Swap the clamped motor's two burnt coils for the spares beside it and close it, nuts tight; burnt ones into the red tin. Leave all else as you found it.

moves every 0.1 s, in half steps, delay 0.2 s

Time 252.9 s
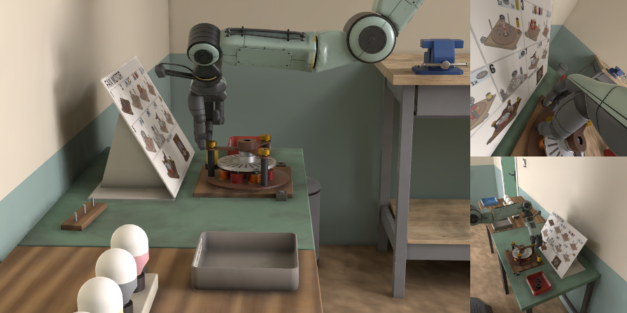C514 R480604691500600499504501600035t519528649i531583650m508582650r486549580e571543661

R580500493
R562502519m499492498
R524504544i498494499
R468502540m500499500
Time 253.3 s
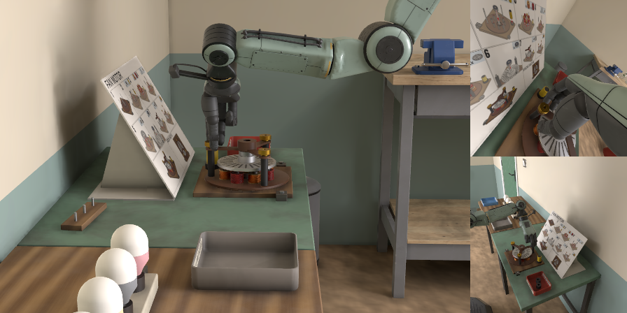C514 R491603686500600500504500600036t520530649i532587651m508584650r486549580e579548659

R427502520
R428498491m500501500
R459498462t508507499
R510500453
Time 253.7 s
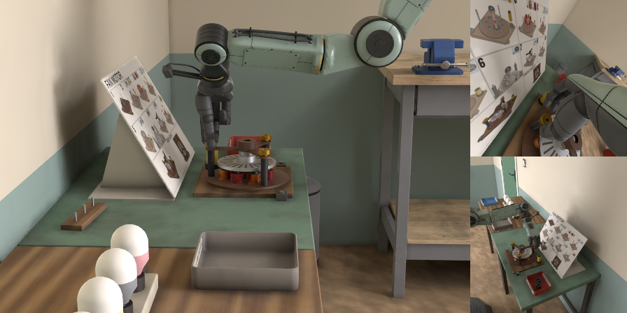C514 R483604692500600499504501600039t515524649i530582650m508582650r486549580e574545662

R557496471
R581498495t499499500
R559502524m499491498
R524506546
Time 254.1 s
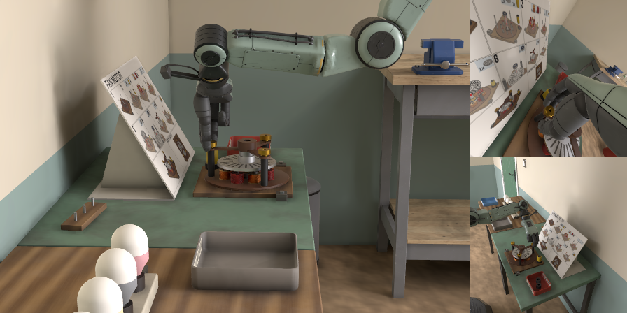C514 R487603686499600500504500600037t520530648i532586650m508587651r486549580e574545659

R465500538m500499500
R424502517
R429498505m500501500
R462496504t510508500
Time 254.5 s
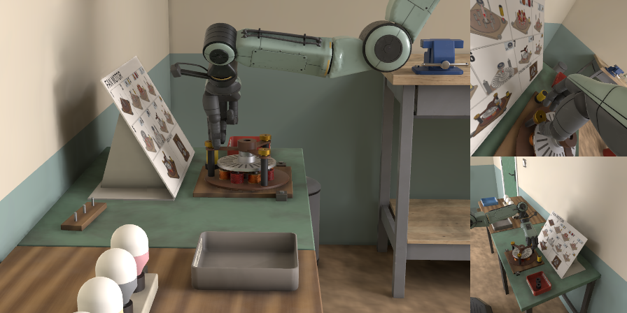C514 R488604692500600499504501600037t513525648i530582650m508582650r486549580e578548662

hold
Rt501501500
hold
R500500498
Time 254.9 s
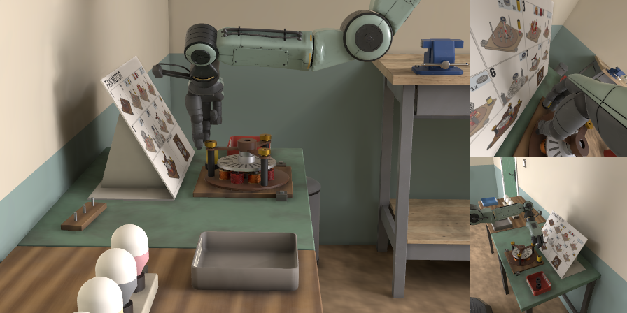C514 R480604693500600500504500600033t520530648i530582650m508583650r486549580e569542662

R498502492
R497500468
R504500454
R526498480
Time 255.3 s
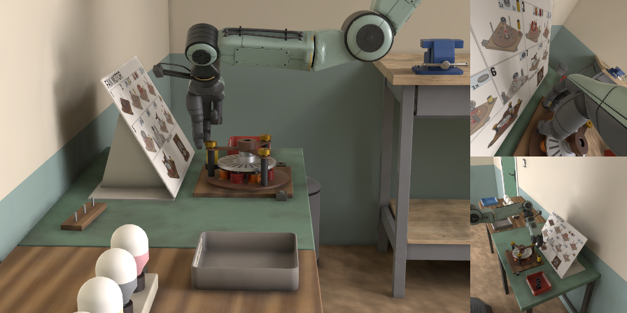C514 R480604691500600500504500600034t520530648i530582650m508583650r486549580e569542662

R541500511500492500500
R534502515500464498500
R512500508500434500500
R502498502500440500500
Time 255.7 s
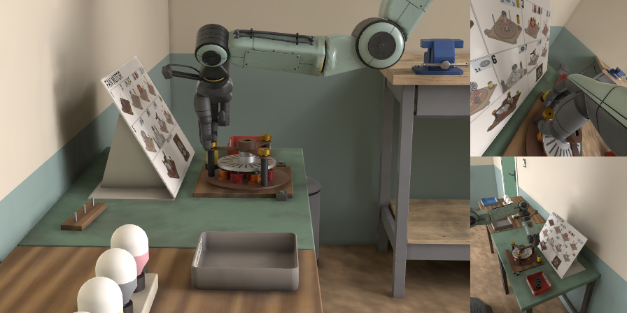C514 R486604688500600500498500600034t520530648i530582650m508583650r486549580e575546660

R500500500500472500500
hold
hold
R500500500
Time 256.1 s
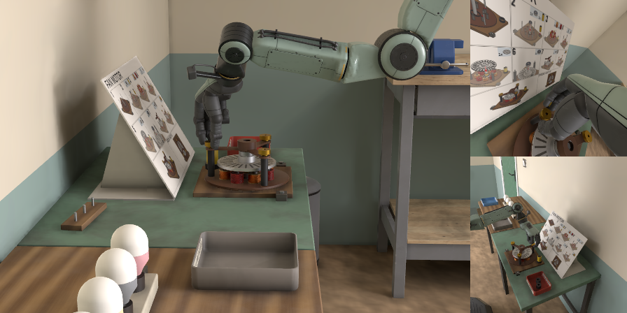C514 R486603689500600500465500594034t520530648i530582650m508583650r486549580e587552662

hold
R502498500
R502498500
hold
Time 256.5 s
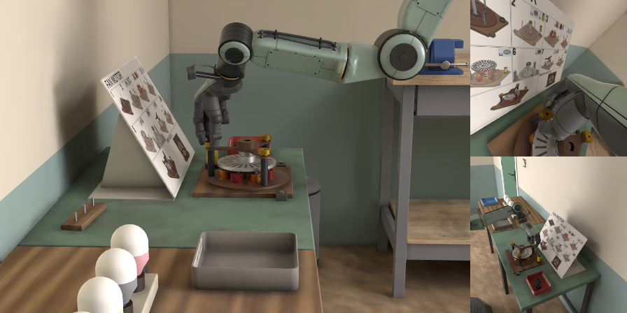C514 R486603689500600500465500594034t520530648i530582650m508583650r486549580e587552662

hold
hold
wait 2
Rt499502500i500497500m500497500
Rt499504500i500496500m500495500
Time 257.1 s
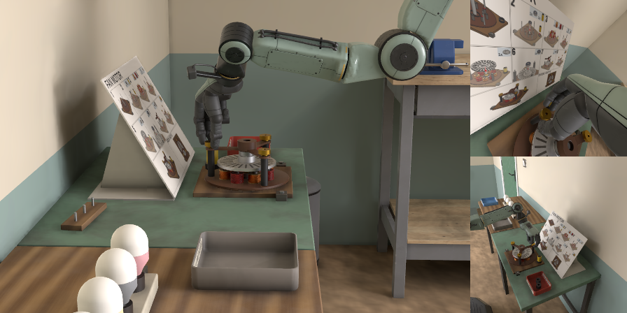C514 R487603689500600500465500594034t520530648i530582650m508583650r486549580e587552662

Ri500496500m500495500
Rt500504500i500496500m500495500
Rt500503500i500496500m500495500
Rt500504500i500496500m500495500
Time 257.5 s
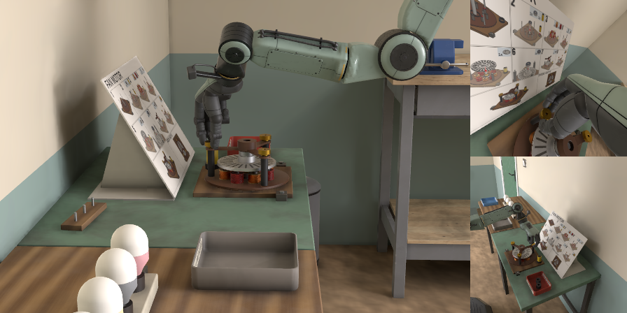C514 R487603689500600500465500594025t519533648i530578650m508578650r486549580e587552662

Rt500499500i500495500m500495500
Rt501506498i500497499m500497498r500500499
R502500500t502521494i499491497m499491496r500500497
Rt504534487i498486494m499486492r500500496
Rt504536486i497483494m499484493
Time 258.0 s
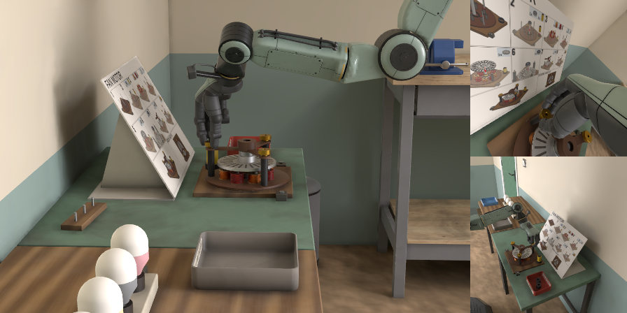C514 R487603689500600500465500594020t519535648i531574650m508573650r486549579e587552662

Rt505535486i497482493m499483492r500500497
R500498502500516500500r500500497
R500498502500542500500r500500497
R500498500500560500500r500501497
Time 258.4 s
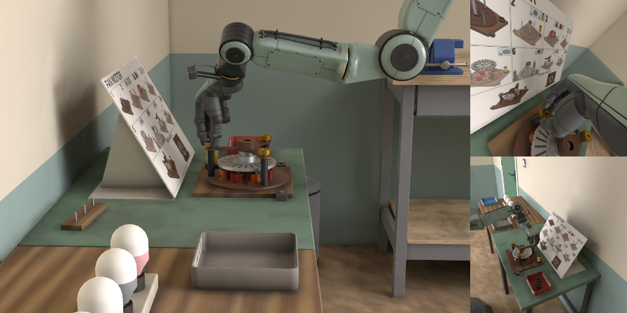C514 R487603689500600500467500594016t519538648i531574650m507573649r486549575e587552662

R500498500500566500500r500501497
R500498502500568500500
R500498502500568498500t511534486r500501497
R500498502500566498500
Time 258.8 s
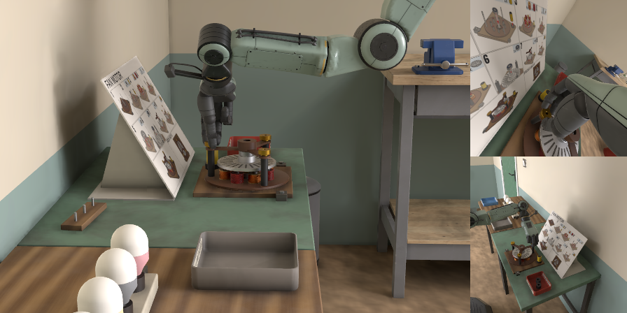C514 R487603689499600500511500599015t514538647i532573649m507572649r486550571e576546660

R502498502500566498500t514534486r500501498
R504498501500554500500
R504498501500526500500
hold
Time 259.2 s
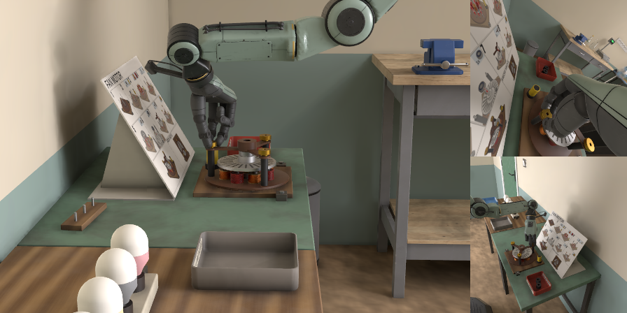C514 R486603689500600500557500582014t514539647i532571649m507573649r486551568e559534661

R506498501498502498500t515535486r500501499
hold
hold
Rt509520494i497492497m500491496
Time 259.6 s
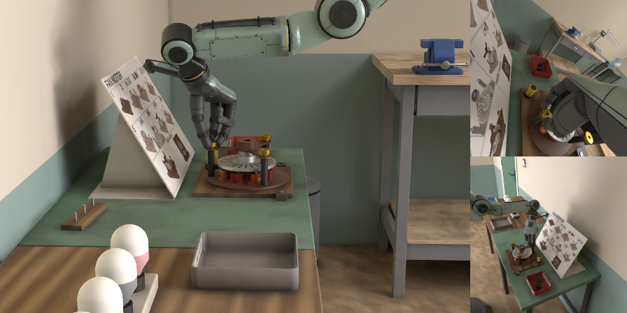C514 R486603689500600500562500578014t514538648i532571649m507572649r486552567e555530662

R504498501t500502500i500499500m500499500
Rt499500500i500501500m500501500
Rt500500499
Rt501501499i500501499
